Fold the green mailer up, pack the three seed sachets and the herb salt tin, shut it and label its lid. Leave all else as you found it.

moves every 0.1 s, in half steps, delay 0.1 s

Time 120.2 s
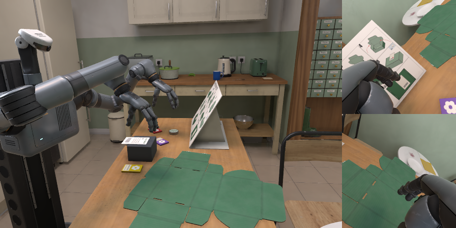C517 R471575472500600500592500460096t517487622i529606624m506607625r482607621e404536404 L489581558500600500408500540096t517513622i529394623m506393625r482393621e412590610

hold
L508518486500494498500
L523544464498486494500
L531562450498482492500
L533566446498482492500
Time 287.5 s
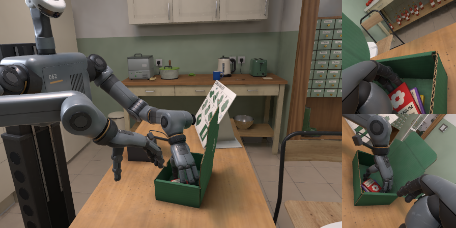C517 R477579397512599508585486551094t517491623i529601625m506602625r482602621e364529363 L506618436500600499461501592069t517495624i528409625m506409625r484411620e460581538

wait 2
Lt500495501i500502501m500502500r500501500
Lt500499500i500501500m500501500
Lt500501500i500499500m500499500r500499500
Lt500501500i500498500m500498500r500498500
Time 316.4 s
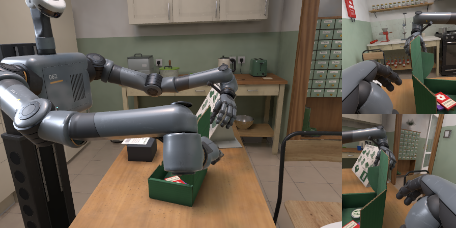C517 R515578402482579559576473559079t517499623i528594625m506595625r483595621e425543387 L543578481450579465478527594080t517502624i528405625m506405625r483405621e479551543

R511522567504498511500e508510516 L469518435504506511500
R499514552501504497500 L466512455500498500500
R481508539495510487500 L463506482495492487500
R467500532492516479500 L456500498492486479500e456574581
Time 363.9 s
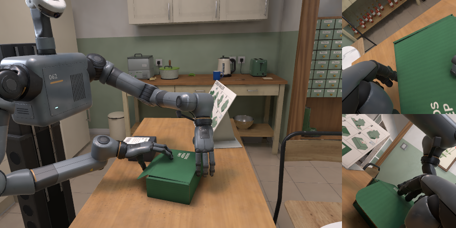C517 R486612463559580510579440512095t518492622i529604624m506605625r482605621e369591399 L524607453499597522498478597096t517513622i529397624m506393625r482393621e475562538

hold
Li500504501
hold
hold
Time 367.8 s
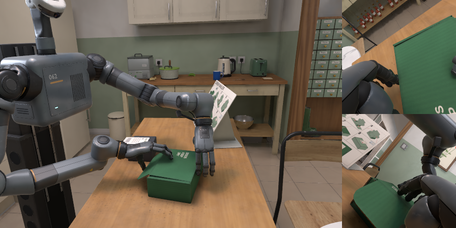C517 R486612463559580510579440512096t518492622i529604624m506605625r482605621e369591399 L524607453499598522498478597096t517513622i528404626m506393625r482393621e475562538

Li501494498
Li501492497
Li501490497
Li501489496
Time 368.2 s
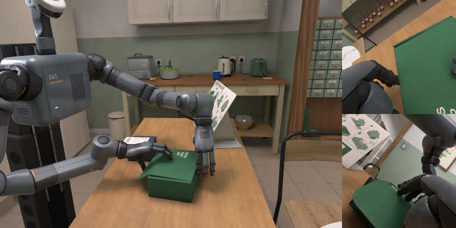C517 R486612463559580510579440512096t518491622i529604624m506605625r482605621e369591399 L524607453499597522497478597096t517513622i528403626m506393625r482393621e475562538

Rt498503500 Li501489496
Li501491496
Li501492497
Rt499502501 Li501493497
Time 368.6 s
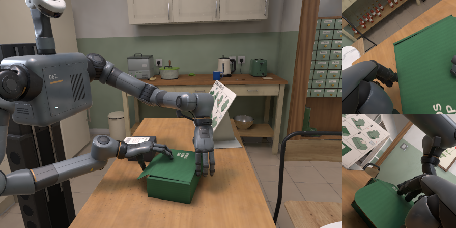C517 R486612463559580510579440512095t517493622i529604624m506605625r482605621e369591399 L524607453499597522498478597096t517513622i529395624m506393625r482393621e475562538

hold
hold
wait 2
Rt500502500 Li500497499
hold
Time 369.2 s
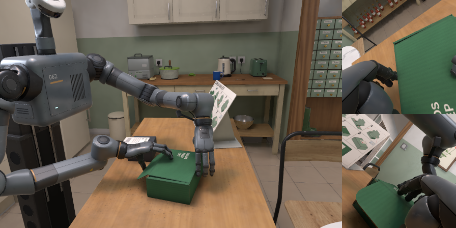C517 R486612463559580510579440512096t517492623i529604624m506605625r482605621e369591399 L524607453499597522498478597096t517513622i529392623m506393625r482393621e475562538

Li500498499
Rt500501500
Li500501500
Li500501501
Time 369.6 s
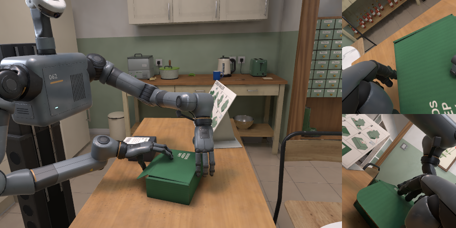C517 R486612463559580510579440512095t517494622i529604624m506605625r482605621e369591399 L524607453499597522498478597096t517513622i529391622m506393625r482393621e475562538

Li500502501
hold
Rt500501500 Li500503501
hold
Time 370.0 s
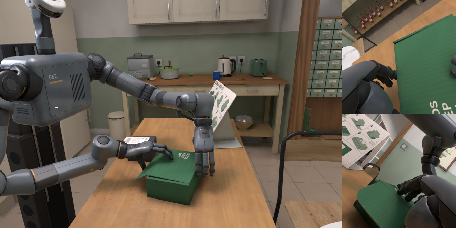C517 R486612463559580510579440512095t517493622i529604624m506605625r482605621e369591399 L524607453499597522498478597096t517513622i529391622m506393625r482393621e475562538

R503498501499498498500 L503500503500506500500i500503501
R511496500500494496500e509494490 L513500506500518500500
R516492498502492493500 L518502508496526500500i500503501
R518486495502494493500t500501501 L518506508489526500500i500504501
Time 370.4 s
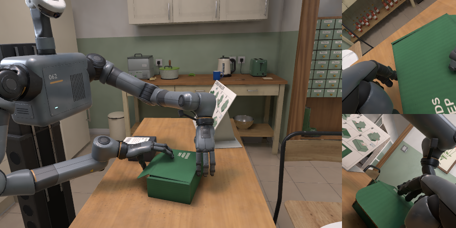C517 R487611464560579511578439514096t518492622i529604624m506605625r482605621e370590398 L526607454501598522506478597096t517513622i529393623m506393625r482393621e475561537

R517482494500496494500 L512510510484522502500i500505501
R518480495499498498500t499503501 L506514510477512502500i499505501
R521478494499500503500t498504501 L500522511472506504500i499505502
R522474496498500507500t497504501 L497524510468504506500i499506502
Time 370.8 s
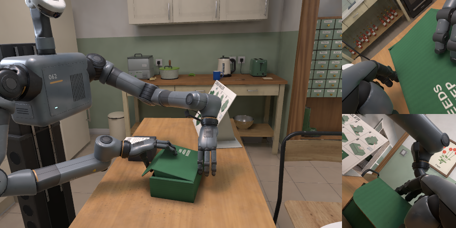C517 R490608463562578513576437516096t519489622i529604624m506605625r482605621e372590397 L529609455503600508517491598096t516514621i529398624m506393625r482393621e475561538

R522476496498500511500 L497520510472504504500
R522478496497500514500 L498514507t502499501i499506502
R522476496496500517500t497505501 Li500505501
R520478497496498519500
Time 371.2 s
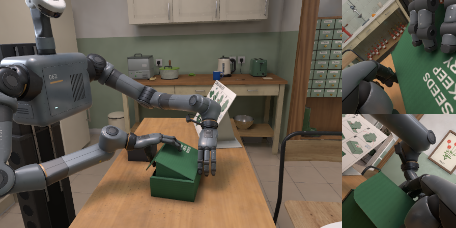C517 R494603462555583512581444516096t518489622i529605623m506605625r482605621e381585392 L529611456500600493519507598096t516513622i528400625m506393625r482393621e472566543

R520478497495498519500i500498501e557462476
R521482498494500517500t497504500e555462481 Li500501500
R516486498495500515500i500496501e543470488 Li500501500
R508494499497498510500t498503501 Lt502499501
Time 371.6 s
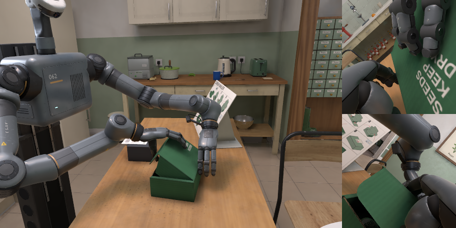C517 R498598462545589509587454518096t516492622i529606623m506605625r482605621e392578388 L529612456500600493519507598096t517513622i528402625m506393625r482393621e472566542

Ri499495501 Li500502501
Rt499503501i499494502
Ri499492502
Ri499490503 Lt501501500i500502500
Ri499489503 Li500501500
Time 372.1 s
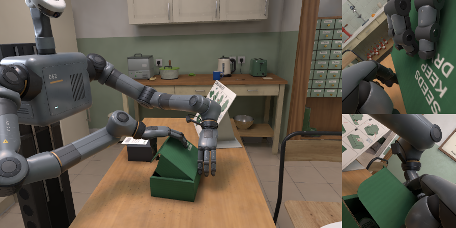C517 R498597462543590509588456518096t516490622i529605623m506605625r482605621e395577387 L529612455500600493519507598096t518511622i528403626m506393625r482393621e472566542

Rt500504501i499488503
Ri499486503 Lt500501500i500499500
Ri499485503
hold
hold
Li500499499
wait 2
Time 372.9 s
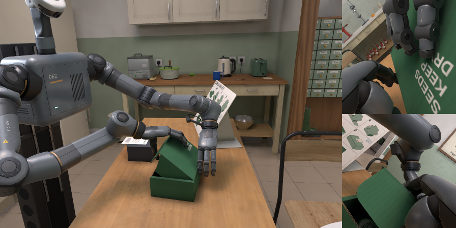C517 R498597462543590509588456518096t517490622i529603624m506605625r482605621e395577387 L529612456500600493519507598096t517513622i528402625m506393625r482393621e472566543

hold
Lt500499500i500499500
hold
Li500501500
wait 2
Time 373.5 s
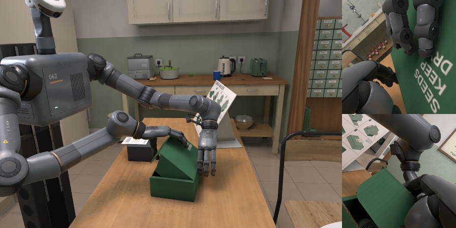C517 R498597462543590509588456518096t517490622i529603624m506605625r482605621e395577387 L529612456500600493519507598096t517513622i528403625m506393625r482393621e472566543

Li500501501
Li500501501
Li500502501
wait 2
Lt499500500
Rt500504501 Lt499501499i500501500
Lt499502499
Lt500501500
Lt501499501
hold
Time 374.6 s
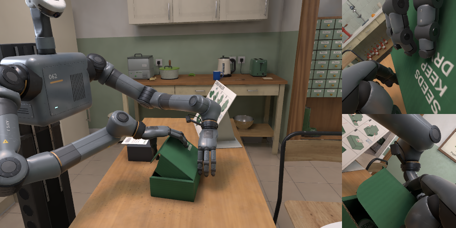C517 R498597462543590509588456518096t517490622i529603624m506605625r482605621e395577387 L529612456500600493519507598096t516514621i528404626m506393625r482393621e472566543

hold
hold
hold
Rt499504501
hold
hold
Li500499500
Li500499500
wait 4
R509500496501498491500t499509503i499492503m500495500r500495500 L499502503500500500500
R517496494504498483500t499507502i500496501r501494500 L502502506500498500500
R517498494502498489500t500507502i500499500m500495500 L503502507i500500499
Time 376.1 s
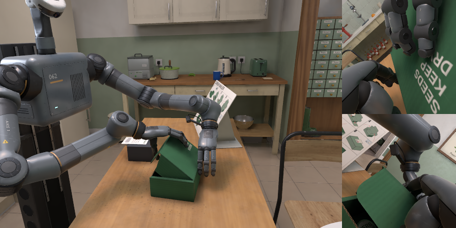C517 R499597462546588510586453518096t517489622i529601625m506604625r482604621e394577388 L529612456500600493519507598096t517512622i528402626m506393625r482393621e472566543

R514500497498496501500t500504501i500502500m500500501r500495500 L503502507500498500500
R511502496496498517500t500518502i500495501m500497500
R506506498494500530500t500534502i499486503m500492501 Lt500501500i500502501
R498512501491500533500t501546498i498476503m500487500 Li500503502
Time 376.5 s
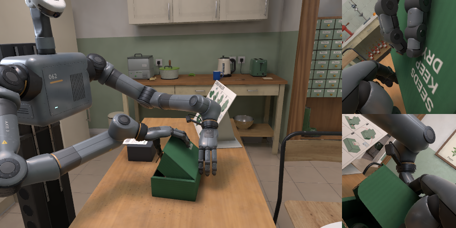C517 R502596460546588511586453520089t517495624i528600625m506601625r483597621e395576387 L530612457500600493517507598096t517512622i528402625m506393625r482393621e472566543

R493522503491498533500t501532499i498473504m500491500 Li500504502
R491528504491498533500t500518497i499480501m500493499r500497500 Li500502501
R490522502491500533500t500512495i499481495m500484498r501492500e540470499 Li500501500
R488526502491500538500t499504497i499485496m500488499r501487500e544468502 Li500499499
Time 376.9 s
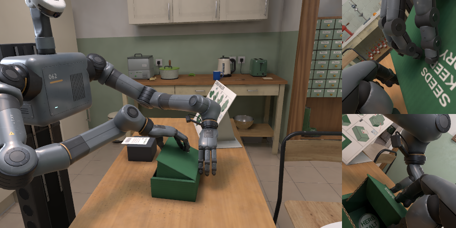C517 R501598461527596507594472522046t518525625i527588628m506589625r483596621e403570386 L530612457500600492517507598096t517513622i528404626m506393625r482393621e472566544

R491530504490498542500t498500499i499486498m500493500r502484500 Li500498499
R491542504490498547500t499500499i499489499r501487500 Li501492498
R493548503488498547500 Li501491498
R494542502491496538500t497509499i499488500 Li501490497
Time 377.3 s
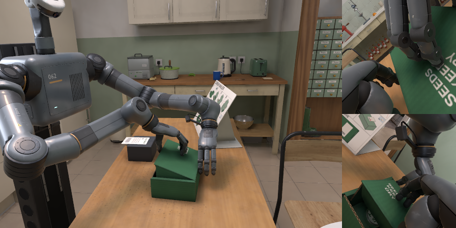C517 R499600461508600502597492521061t520511624i528591624m506588624r485579621e411565387 L529612457500600493517507598096t517513622i528402626m506393625r482393621e472566544

Rt496513500i499489501m500492501 Li501492497
Rt496513500m500493501 Li501494497
Rt499493500i500502500m500502500r499508500 Li500499500
R496510500498500507500t499485500i501510500m500511500r499514500 Li500501501
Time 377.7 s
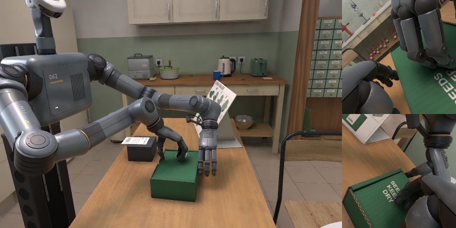C517 R498604462495600499597505522046t517518624i527581625m506581624r485576621e415563389 L530612457500600492517507598096t517513622i529392622m506393625r482393621e472567544

Rt500481500i502517500m500518500r498518500
Rt500485500i502520499m500521500r499514500 Li500502501
Ri502521498m500519500
R502510499i501514497m500515499 L504502500t500499501i500502501m500501500r500501500
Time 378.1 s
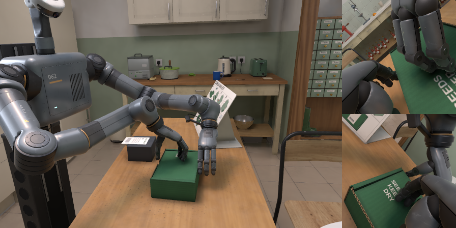C517 R498603461494600499597507522076t517500624i528593625m506593624r483594621e416563390 L529612457500600492517507598096t517513622i529393623m506393625r482393621e472567544

R502490499i500499500m500515499 L509482501500496500500t500494502i499507502m500506500r501507500
R502460499i499493502m500513500r500501500 L517456500500492500500t500488502i499512502m500512500r501512500
R500432494501498502500i499492502m500500501 L520430501500492500500t500488502i499511501m500512500r501511500
R492424486500496500500m500492501 L513412501500494500500t500488500i499511500m500512500r501511500
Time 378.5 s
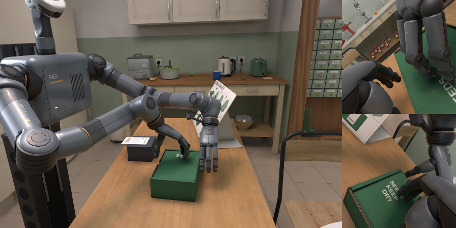C517 R498600461492600498597508522091t517496624i529602624m506607623r483597621e417561389 L531608457500600493514507599092t517508623i528400625m506399625r483400621e472565544

R483436461501492497500i500498500m500490501 L509402512500490500500t500490499i499509499m500512500r501511500
R474458433502486495500m500493500e448474443 L508402527501484502500t500491500i499510500m500510500r501511500
R467476414503482492500e426476434 L512418547503476503500t500495500i500504500m500505500r500504500
R465484408505482492500e414478439 L515438561503468503500m500501500r500503500
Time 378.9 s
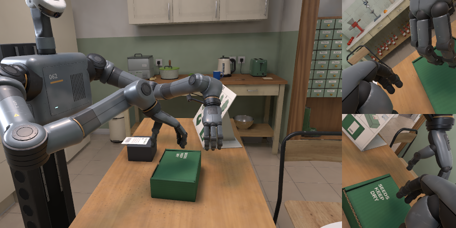C517 R495587453495600499596505528085t517496624i528597625m506599625r483597621e412555382 L534588460501600493506507600064t517494624i527413625m506414625r484414621e475559548

R464488407505482492500e408474443 L518450570504464505500t500487499i500506499m500503499
R465488409503482492500 L520452574504462505500t500499500i500502500m500502500
R464488407503480492500 L520452574504462505500t500492500i500505500m500504500
R466490406505480492500 L519452572503464503500t500504500i500499500m500500501e491478550
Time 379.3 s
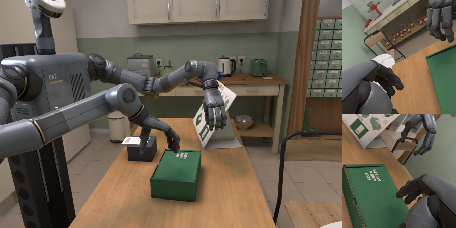C517 R488583433502600502591498541084t517496624i528597625m506598624r483597621e393550369 L537575474499600496480504598051t517485624i527419624m506417624r484416621e474557559

R467490408505482492500 L518454570503464503500i500499500m500499500
R465488409504482494500 L519452572504462505500
R464488407504480494500 L519454572504462505500
R466490406503480492500 L521454571504462505500
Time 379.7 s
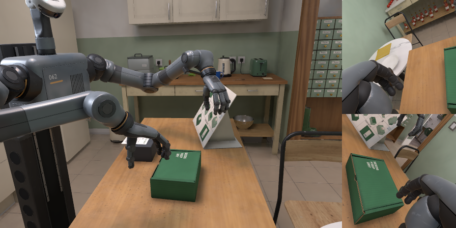C517 R481581413508600506584490554084t517496624i528597625m506598624r483597621e374539364 L541565490497600498454501589055t517488624i527418625m506417625r484416621e472552569

R477494434502488495500 L522458573504464505500
R490496474 L526460578503464503500
R499500498500498500500 L530468585503462503500
L535474591504462505500
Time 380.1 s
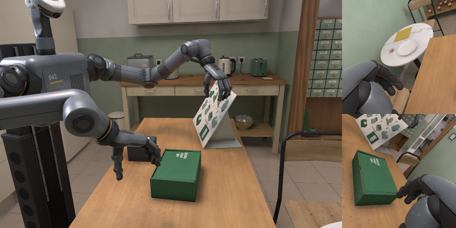C517 R476579400511599509578485561084t517496624i528597625m506598624r483597621e365533363 L546556506495600499431497572056t517489624i527417625m506417624r484416621e470547575

L539482596504464505500
L543488595505466502500
L545492596505466502500
L546494598504466505500
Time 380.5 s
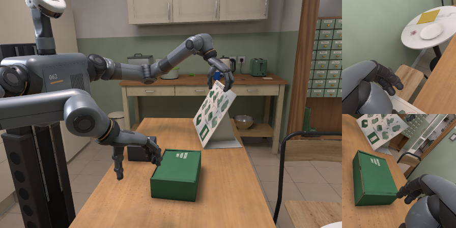C517 R476579400512599509578486561084t517496624i528597625m506598624r483597621e365533363 L554552526492600500414493551056t517489624i527417625m506417624r484416621e469543580

L546496598503466503500
L544496599505466502500
L544494599505466502500
L545494596503466503500
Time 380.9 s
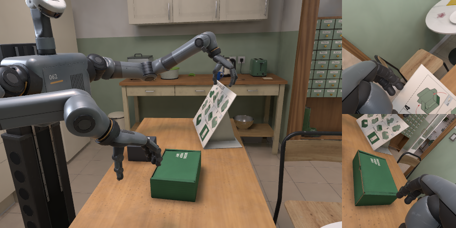C517 R476579400511599509578486561084t517496624i528597625m506598624r483597621e365533363 L564551548489599500404489527056t517489624i527417625m506417624r484416621e469538581

L545498594503468503500
L541502591505468502500
L525518570505476502500
L505536541504486500500
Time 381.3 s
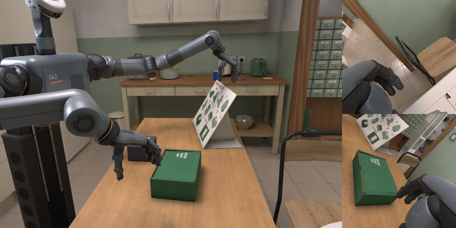C517 R476579400511599509578486561084t517496624i528597625m506598624r483597621e365533363 L573550568486599498401486503056t517489624i527417625m506417624r484416621e473532576

L491548516502494499500
L486548503e475522531
L484546498e475522529
L482546498
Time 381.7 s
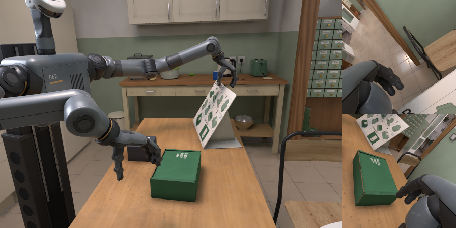C517 R476579400511599509578486561084t517496624i528597625m506598624r483597621e365533363 L573559574486599499401486496056t517489624i527417625m506417624r484416621e470536580

L489534498
L496514500
hold
hold
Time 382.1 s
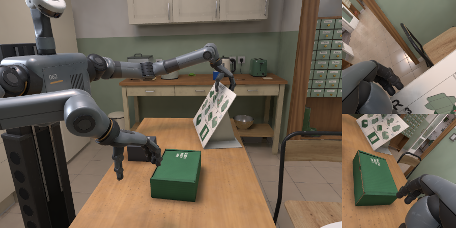C517 R476579400511599509578486561084t517496624i528597625m506598624r483597621e365533363 L570566573486599499401486496056t517489624i527417625m506417624r484416621e467539583

Lt500496500i500504500m500504500r500504500
Lt500495500i500505500m500505500r500505500
Lt500495500m500505500r500505500
Lt500496500i500505500m500505500r500505500
Lt500496500i500505500m500505500r500505500
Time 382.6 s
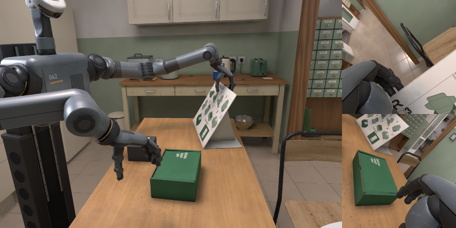C517 R476579400511599509578486561084t517496624i528597625m506598624r483597621e365533363 L570566573486599499401486496047t517485624i526422625m506421625r485421621e467539583

Li500505500m500505500r500505500
Lt500496500i500505500m500505500r500506500
Lt500496500i499505500m500505500r501506500
Lt500496500i499505500m500505500r501506500
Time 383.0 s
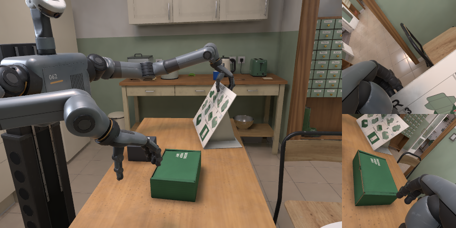C517 R476579400511599509578486561084t517496624i528597625m506598624r483597621e365533363 L570566573486599499401486496038t517481624i526427625m506427625r485427621e467539583

Lt500496500i499506500m500505500r501506500
Lt500496500i499506500m500505500r501506500
Lt500496500i499506500m500505500r501506500
Lt500495500i499506500m500505500r501506500
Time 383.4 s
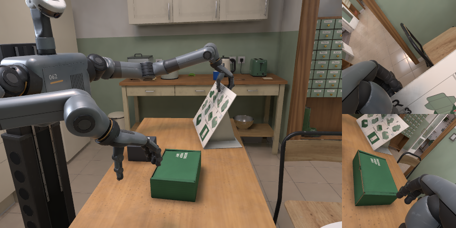C517 R476579400511599509578486561084t517496624i528597625m506598624r483597621e365533363 L570566573486599499401486496027t517477624i525434625m506433625r486434621e467539583

Lt500495500i499506500m500505500r501506500
Lt500495500i499506500m500505500r501506500
Lt500495500i499506500m500505500r501506499
Lt500495500i499506500m500505500r501506499
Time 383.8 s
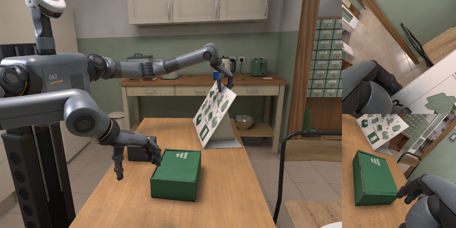C517 R476579400511599509578486561084t517496624i528597625m506598624r483597621e365533363 L570566573486599499401486496015t517471624i525441625m506439625r486442621e467539583

Lt500495500i499506500m500505500r500505500
Lt499500500m500505500
Li500503499m500505500r500502500
Lt500491498i499506498m500501499r500505500
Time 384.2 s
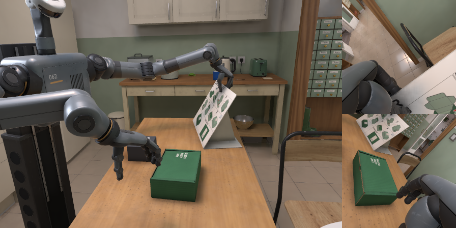C517 R476579400511599509578486561084t517496624i528597625m506598624r483597621e365533363 L570566573486599499401486496006t517468624i524447626m506445625r487447621e467539583

Lt502479493i499511495m500503497
Lt504470488i499515493m500505496
Li499516492r501507497
Li499516492m500505498r501509496
